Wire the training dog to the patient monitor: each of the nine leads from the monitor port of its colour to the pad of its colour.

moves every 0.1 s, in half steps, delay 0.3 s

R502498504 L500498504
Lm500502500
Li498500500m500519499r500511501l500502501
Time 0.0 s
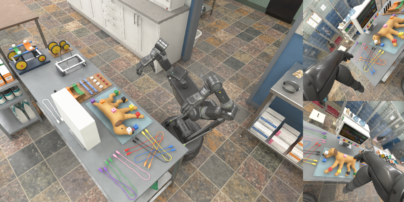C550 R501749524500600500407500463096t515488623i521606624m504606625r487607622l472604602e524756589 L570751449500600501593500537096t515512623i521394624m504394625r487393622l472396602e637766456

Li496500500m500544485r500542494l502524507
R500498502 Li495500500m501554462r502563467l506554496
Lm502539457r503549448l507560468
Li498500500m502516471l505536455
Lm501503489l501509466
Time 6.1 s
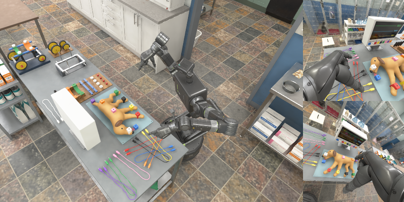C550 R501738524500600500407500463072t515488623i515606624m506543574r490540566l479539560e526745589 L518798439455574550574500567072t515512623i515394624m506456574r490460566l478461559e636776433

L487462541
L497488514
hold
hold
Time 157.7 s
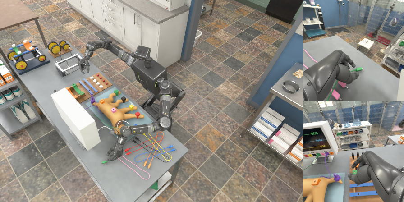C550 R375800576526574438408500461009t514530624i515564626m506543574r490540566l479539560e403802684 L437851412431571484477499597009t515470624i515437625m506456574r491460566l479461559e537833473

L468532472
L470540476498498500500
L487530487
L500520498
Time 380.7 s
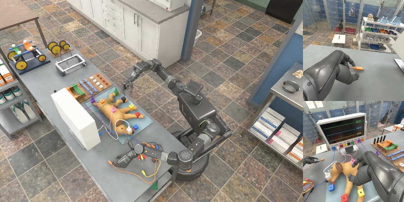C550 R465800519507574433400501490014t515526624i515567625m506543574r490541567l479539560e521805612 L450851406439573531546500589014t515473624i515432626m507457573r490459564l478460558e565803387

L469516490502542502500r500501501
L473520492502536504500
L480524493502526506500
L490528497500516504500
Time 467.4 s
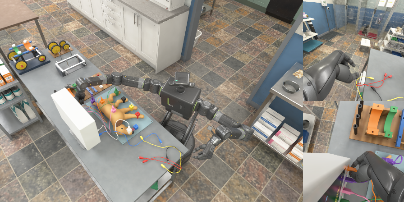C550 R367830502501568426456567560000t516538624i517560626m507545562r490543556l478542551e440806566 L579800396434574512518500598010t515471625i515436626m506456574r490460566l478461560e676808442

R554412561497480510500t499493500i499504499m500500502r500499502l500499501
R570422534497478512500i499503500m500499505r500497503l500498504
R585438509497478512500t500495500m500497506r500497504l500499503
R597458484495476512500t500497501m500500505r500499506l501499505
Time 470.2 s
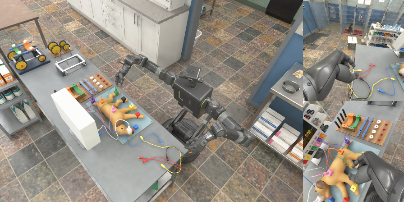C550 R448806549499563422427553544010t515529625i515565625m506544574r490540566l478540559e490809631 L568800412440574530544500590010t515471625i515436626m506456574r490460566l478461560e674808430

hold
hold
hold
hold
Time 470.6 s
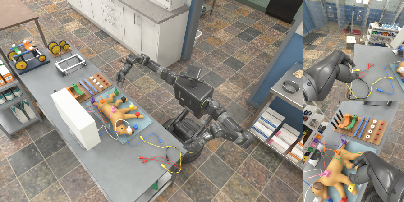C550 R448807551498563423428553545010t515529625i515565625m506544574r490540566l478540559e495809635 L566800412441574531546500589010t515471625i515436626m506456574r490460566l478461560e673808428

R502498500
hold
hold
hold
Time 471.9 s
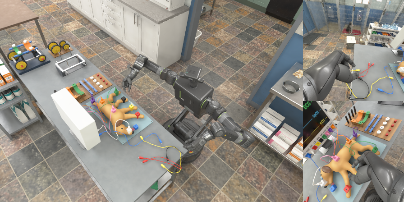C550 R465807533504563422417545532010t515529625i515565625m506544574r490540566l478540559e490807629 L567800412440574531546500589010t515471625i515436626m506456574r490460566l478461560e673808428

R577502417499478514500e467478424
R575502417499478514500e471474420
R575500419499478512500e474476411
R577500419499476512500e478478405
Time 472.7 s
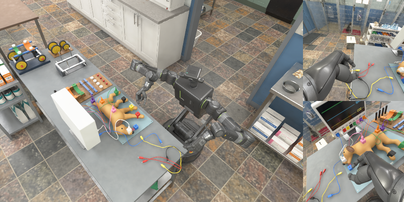C550 R496809499517564425404529503010t515529625i515565625m506544574r490540566l478540559e478798599 L567800412440574531546500589010t515471625i515436626m506456574r490460566l478461560e673808428

R575508419499478512500
R573518421499478512500
R567532425497478512500
R558554436497476514500e515512427
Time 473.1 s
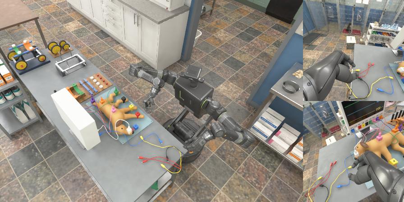C550 R511809482523566428403521488010t515529625i515565625m506544574r490540566l478540559e478794579 L567800412440574531546500589010t515471625i515436626m506456574r490460566l478461560e673808428

R547574451499478514500e505530448
R528594472499478512500e496552472
R513604489499478512500e490564495
R502608496499478512500e487570509
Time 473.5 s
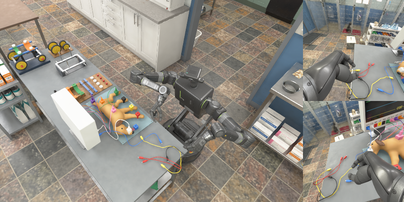C550 R525816467528568432405512473010t515529625i515565625m506544574r490540566l478540559e480794560 L567800412440574531546500589010t515471625i515436626m506456574r490460566l478461560e673808428

R502602496499478512500e491564509
R506584494e494552500
R506558494498494502500
R506532494
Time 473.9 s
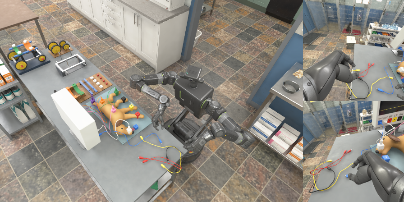C550 R529836462532570436409503458010t515529625i515564625m506544574r490540566l478540559e479806557 L567800412440574531546500589010t515471625i515436626m506456574r490460566l478461560e673808428

R504518496
hold
hold
hold
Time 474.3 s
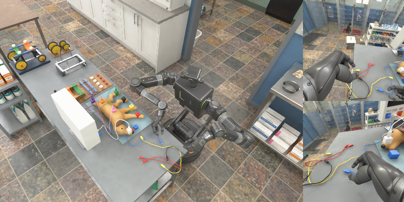C550 R530850461534571438412500452010t515529625i515564625m506544574r490540566l478540559e479814556 L567800412440574531546500589010t515471625i515436626m506456574r490460566l478461560e673808428

hold
hold
R498498504
R496498506
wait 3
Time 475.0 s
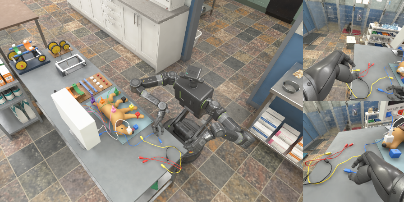C550 R530851460534571438412500452010t515529625i515564625m506544574r490540566l478540559e479815556 L567800412440574531546500589010t515471625i515436626m506456574r490460566l478461560e673808428

R504514476
R505530454500500502500
R503538458
R503530480
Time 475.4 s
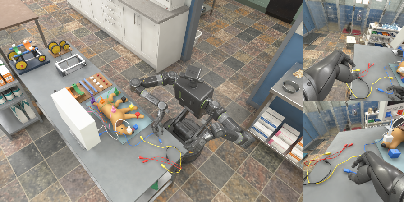C550 R530851461534571438412500452010t515529625i515564625m506544574r490540566l478540559e479815557 L567800412440574531546500589010t515471625i515436626m506456574r490460566l478461560e673808428

R500520498
R500512504
hold
R500500502
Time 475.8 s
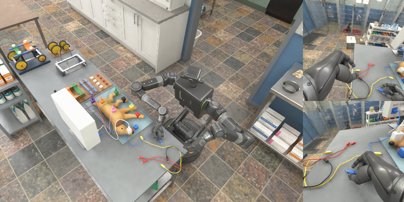C550 R531858453533571438412500452010t515529625i515564625m506544574r490540566l478540559e481819550 L567800412440574531546500589010t515471625i515436626m506456574r490460566l478461560e673808428

hold
hold
Rt500503500i500498500
Rt499505500i500496500
Rt499505500i500496500
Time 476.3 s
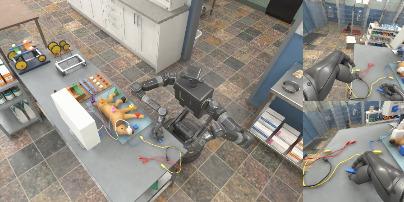C550 R531859453533571438412500452010t515529625i515564625m506544574r490540566l478540559e481820550 L567800412440574531546500589010t515471625i515436626m506456574r490460566l478461560e673808428

Rt499505500i500495500
Rt499505500i500495500
R500496502t499502500i500499500
R502480502t500512496i502489496m500500498r500500499l501500499
R502460502500500502500t501522492i503480492m500500497r500500497l501500497
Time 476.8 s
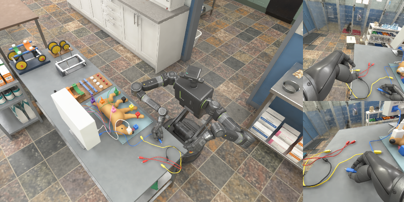C550 R531859453533571438412500452003t516534625i515560626m506544575r490540566l478540559e481820550 L567800412440574531546500589010t515471625i515436626m506456574r490460566l478461560e673808428

R500432502503496508500t502517494i503484494m500500497
R498414502507492514500t501513496i502487496m500500497r500500497l500500497e504422496
R494398504514488523500m500500497r500500497
R492390507516484529500m500500497r500500497l500500498
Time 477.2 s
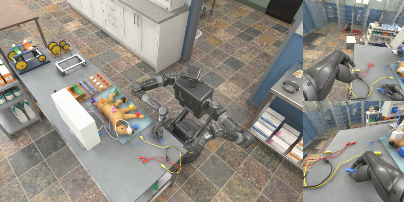C550 R531856453533571438412499452000t515536625i516559625m506544573r490540565l479540558e481818550 L567800412440574531546500589010t515471625i515436626m506456574r490460566l478461560e673808428

R487388509518482531500m500500497r500500497l501501498
R481390511518482529500
R475390516518482529500m500500497r500501497l500501498
R471392518518482531500
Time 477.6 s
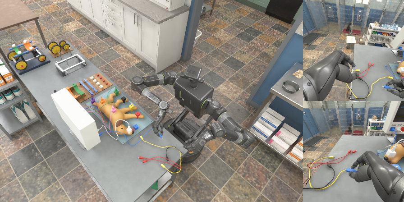C550 R530838454527580446417491446001t515536625i516559626m506544569r490540561l479540555e483801550 L567800412440574531546500589010t515471625i515436626m506456574r490460566l478461560e673808428

R467396520516482531500m500500497l500501498
R465396522516480531500m500500497r499501499l500501499
R461398523518480531500
R460398525518482533500
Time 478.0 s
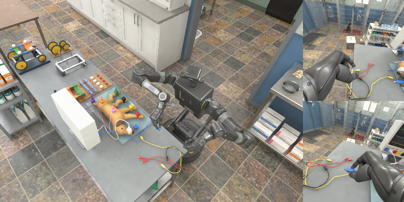C550 R525817457515590460427483434001t515536625i516559626m507544566r490541558l479541552e486784555 L567800412440574531546500589010t515471625i515436626m506456574r490460566l478461560e673808428

R460400525518482531500m500501499r500502499
R460402527516482531500t501515495i502486495
R452410531516482531500
R444426536518482531500t502518494i503483494
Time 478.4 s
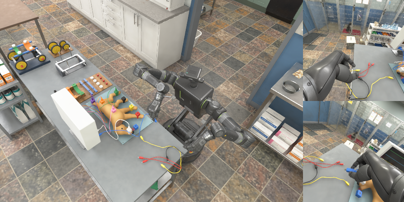C550 R517797461499596472441477423001t515536625i516559626m507545563r490542557l478542551e489774560 L567800412440574531546500589010t515471625i515436626m506456574r490460566l478461560e673808428

R433468542518482531500t502515495i503485495
R431516545518482531500t502517494i503483494
R436560540518482533500t502515495i502485495l500500499e473528544
R452584531518482531500t502513496i502487496e474532538
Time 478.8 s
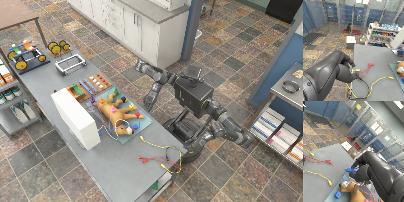C550 R506779467482597482456476413001t515536625i516559626m507546562r490543556l478542551e492767563 L567800412440574531546500589010t515471625i515436626m506456574r490460566l478461560e673808428

R463598524516482531500i502487495
R471602522516482531500
R475604520518482531500
R479604517518482531500
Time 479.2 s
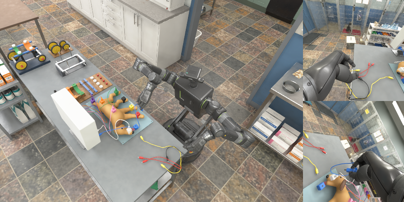C550 R493788475463592491472480406001t515536625i516559626m507546562r490543556l478542551e488771571 L567800412440574531546500589010t515471625i515436626m506456574r490460566l478461560e673808428

R485606515518482529500
R491608513518482529500
R495608508518482529500
R498606506516482529500e489534483
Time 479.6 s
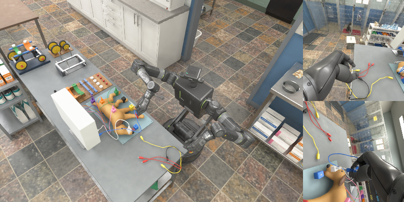C550 R487809478444583496488487402001t515536625i516559626m507546562r490543556l478542550e483780575 L567800412440574531546500589010t515471625i515436626m506456574r490460566l478461560e673808428

R500586504509488519500e491526485
R500560504
R500536502
R500520502
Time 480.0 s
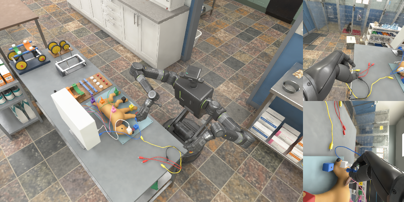C550 R485830480429571497502498400001t515536625i516559626m507546562r490543556l478542550e480787574 L567800412440574531546500589010t515471625i515436626m506456574r490460566l478461560e673808428

R500508502
hold
hold
R500506504490500501500
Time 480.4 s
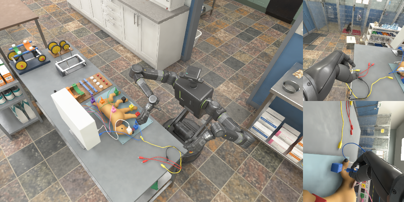C550 R485839480427568497505500400001t515536625i516559626m507546562r490543556l478542550e479791572 L567800412440574531546500589010t515471625i515436626m506456574r490460566l478461560e673808428

R498512506482500499500
R499518508
R498512504494500498500
R500510502498500500500
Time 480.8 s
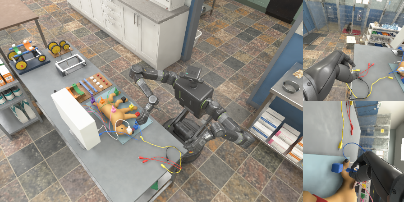C550 R485840480427568495505498400001t515536625i516559626m507546562r490543556l478542550e479792572 L567800412440574531546500589010t515471625i515436626m506456574r490460566l478461560e673808428

R500510502
R500510504
R498510504
R498508504t504516495i502485495
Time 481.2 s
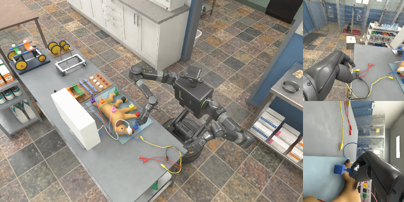C550 R485843480427568491505491400001t515536625i516559626m507546562r490543556l478542550e477795574 L567800412440574531546500589010t515471625i515436626m506456574r490460566l478461560e673808428

Rt505519493i503482493
Rt505521492i504480492
Rt505523491i504477491
Rt505525490i503474489
